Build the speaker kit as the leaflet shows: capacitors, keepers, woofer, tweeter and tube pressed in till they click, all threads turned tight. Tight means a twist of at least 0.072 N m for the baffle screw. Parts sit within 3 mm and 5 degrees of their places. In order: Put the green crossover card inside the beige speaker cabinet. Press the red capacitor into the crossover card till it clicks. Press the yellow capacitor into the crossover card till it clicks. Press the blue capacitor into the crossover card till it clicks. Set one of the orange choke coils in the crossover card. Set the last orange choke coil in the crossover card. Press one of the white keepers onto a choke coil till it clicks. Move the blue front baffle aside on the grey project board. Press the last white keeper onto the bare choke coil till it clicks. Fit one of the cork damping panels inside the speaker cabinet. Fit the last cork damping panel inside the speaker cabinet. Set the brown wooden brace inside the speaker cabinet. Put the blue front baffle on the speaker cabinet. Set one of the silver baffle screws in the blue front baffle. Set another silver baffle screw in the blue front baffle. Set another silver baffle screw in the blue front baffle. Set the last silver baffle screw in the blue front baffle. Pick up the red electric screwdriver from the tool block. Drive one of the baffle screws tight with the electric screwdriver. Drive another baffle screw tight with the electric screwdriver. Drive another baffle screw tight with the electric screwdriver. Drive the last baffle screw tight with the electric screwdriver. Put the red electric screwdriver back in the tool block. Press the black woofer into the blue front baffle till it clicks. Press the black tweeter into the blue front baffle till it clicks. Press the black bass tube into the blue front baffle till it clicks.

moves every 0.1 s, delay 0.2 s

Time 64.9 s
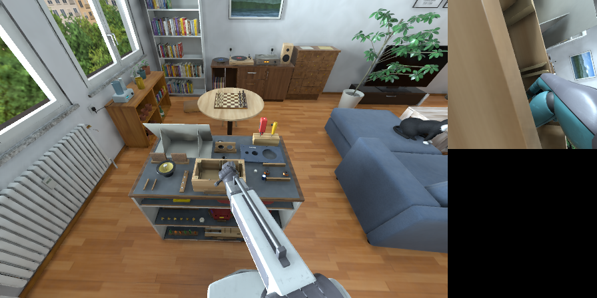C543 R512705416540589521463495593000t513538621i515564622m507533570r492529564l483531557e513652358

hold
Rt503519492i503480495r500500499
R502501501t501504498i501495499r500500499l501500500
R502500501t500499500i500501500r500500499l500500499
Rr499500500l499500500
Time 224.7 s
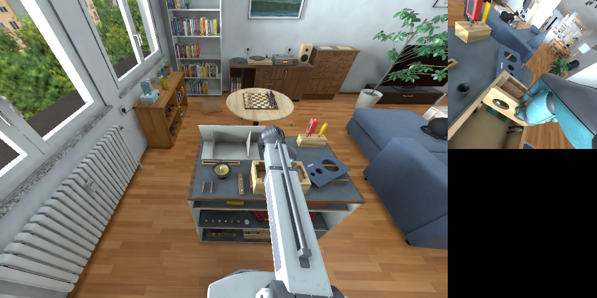C544 R581663399500600500600500495000t515541622i516558622m507533571r492529564l483531557e552614371

R500505501
R501505501
R501504500
hold
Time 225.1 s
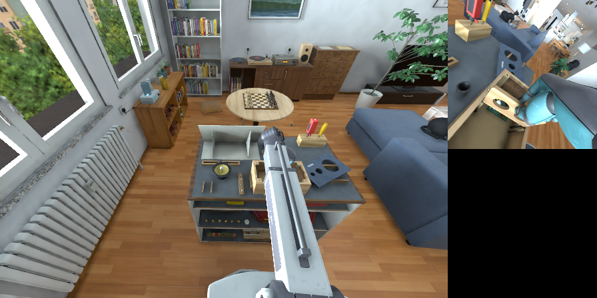C544 R581666399500600500600500495000t515541622i516558622m507533571r492529564l483531557e552616371

hold
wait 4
R500508501
R500517501
R501523501
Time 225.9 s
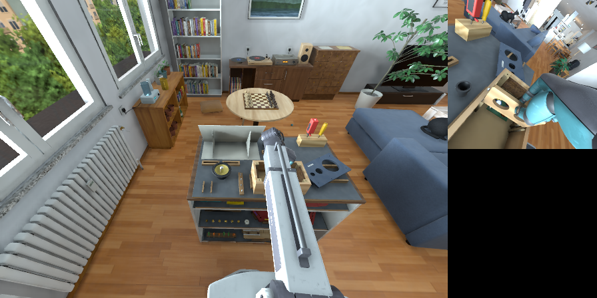C544 R581666399500600500600500495000t515541622i516558622m507533571r492529564l483531557e552617371

R501524500
R501524500
R500523500
R500521500
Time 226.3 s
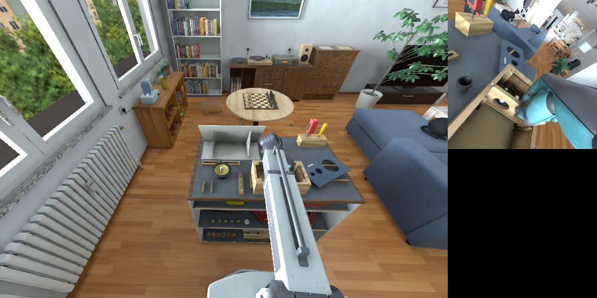C544 R581675399500600500600500495000t515541622i516558622m507533571r492529564l483531557e552624371

R500518501
R500511501
hold
hold
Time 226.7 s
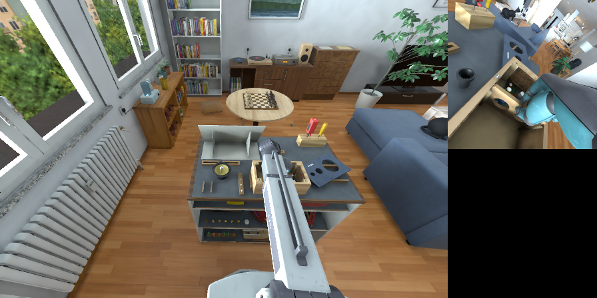C544 R582684399500600500600500495000t516542622i516559622m507533571r492529564l483531557e552632371

hold
R500502500
R500504500
R500505501
R499505501
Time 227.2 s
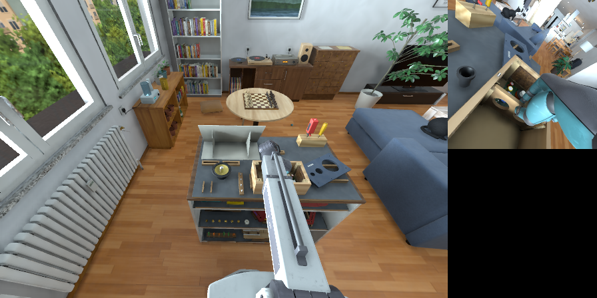C544 R582686399500600500600500495000t516542622i516559622m507533571r492529564l483531557e552633371

hold
hold
R500500501
hold
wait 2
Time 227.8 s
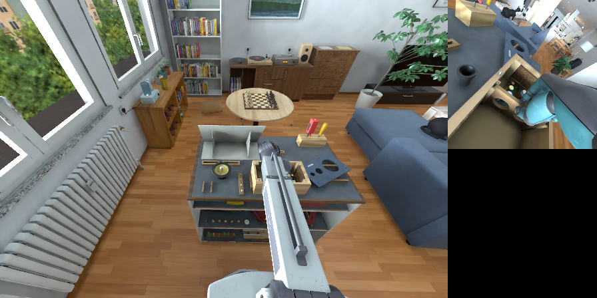C544 R582687399500600500600500495000t516542622i516559622m507533571r492529564l483531557e552634371

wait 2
Rt502511495i502490497r500500499
R500499500t500501500i500499500r500500499l501500500
Rt500499500i500501500r499500500l499500500
R500498501r499500500l499500500
Rt500499500r500500499l500500501
R500499500t500499500i499500500r501500500l501500500
Rt500496500i499503501
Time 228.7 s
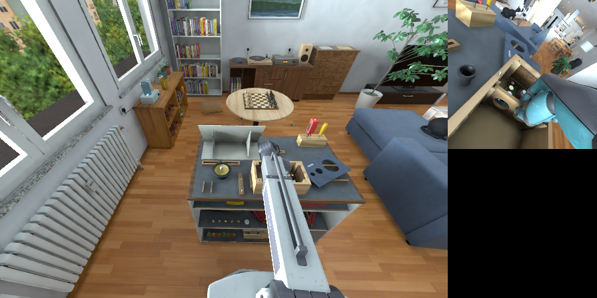C544 R581686399500600500600500495000t515540622i516561622m507533571r491529564l482531556e552634371

Rt500490500i499507501m500501507r500500503l500500502
Rt500489500i499509501r499501509l500501507
R501500501i500505501m500502510l500500507
Ri500501500m500501504r499502508l500501509
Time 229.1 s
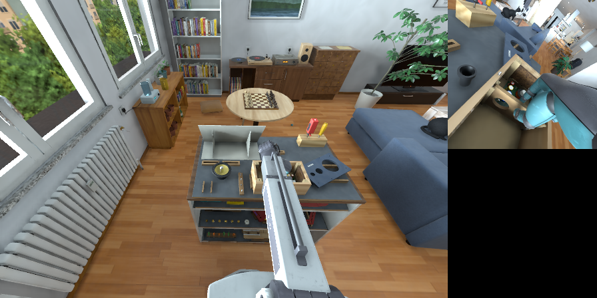C544 R581686399500600500600500495001t515534622i515566623m507534574r492529566l482531558e552633371

Ri500497500m500501503r500502505l500501508
Rm500501503r500501503
Rr500501502
Rm500501505l500501502
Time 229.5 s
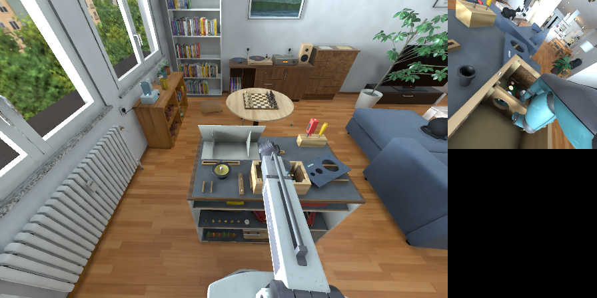C544 R581686399500600500600500495008t515528622i515568623m507535581r491531577l482532568e552633371

hold
hold
R500487500t500498500i500502500l500500501
R502475501t500495499i500505500
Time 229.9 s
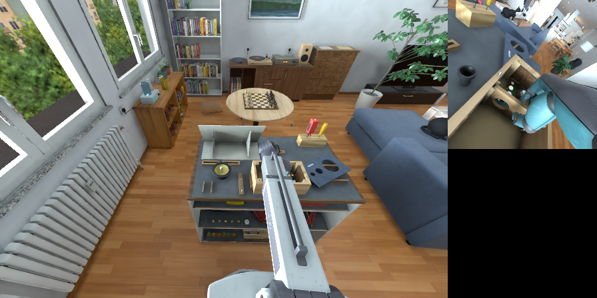C544 R581686399500600500600500495009t515528622i515567623m507536586r491532578l482532570e552633371

R510469503500499500500t500492499i500508500
R521471506499497500500t500490500i500510500
R535482510498495500500t500492500i500508500
R547496513497493499500
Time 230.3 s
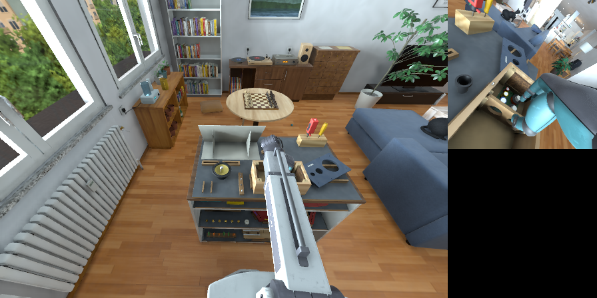C544 R584676399500600500600500496018t515522622i515573623m507536586r491532578l482532570e553626371

R552503515497492499500t500498500
R553504515497492499500
R553503515497492499500
R553503514498492499500
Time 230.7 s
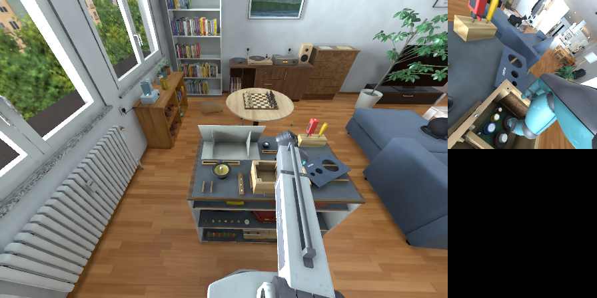C544 R604673405501600496600499506027t515516622i515579623m507536586r491532578l482532570e568623376

R553503514498492499500
R552503514497492499500
R552503514497492499500
R552504514498492499500
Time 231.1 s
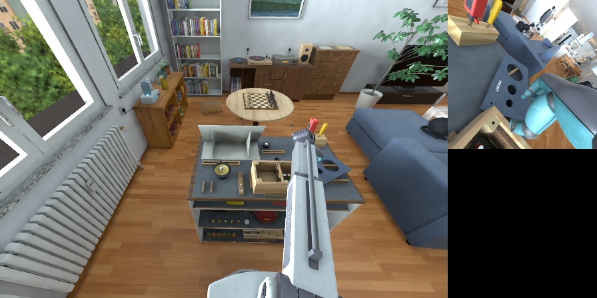C544 R627674410502600492598499518027t515516622i515579623m507536586r491532578l482532570e588624381

R552507514498492499500
R549512514498492499500
R540523511498493499500
R529533508499495499500
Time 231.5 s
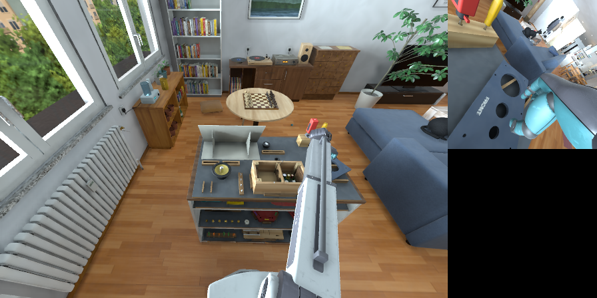C544 R649676416504599488595500530027t515516622i515579623m507536586r491532578l482532570e608625387

R516535504
R505528502500499500500
R500516500
hold
